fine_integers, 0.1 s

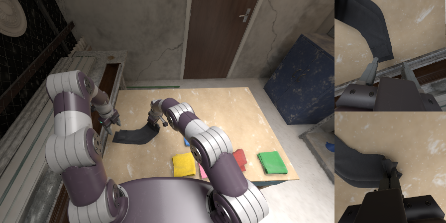R 552 89 877, 13 16 -98, 80 -61 1, 7. L 449 304 980, -8 -2 -100, -87 49 6, 60. Base. Head 0 52. Camera 19 2 1687, 62 0 -79, 0 -100 0
55204,8883,87693,-27264,-13512,-2925,749,44893,30374,98021,15522,-26357,-345,5956,0,0,0,-8,9060

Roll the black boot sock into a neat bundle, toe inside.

54296,9571,89867,-27097,-13908,-2851,691,44934,30375,97999,15526,-26363,-345,5956,0,1,0,-10,9061
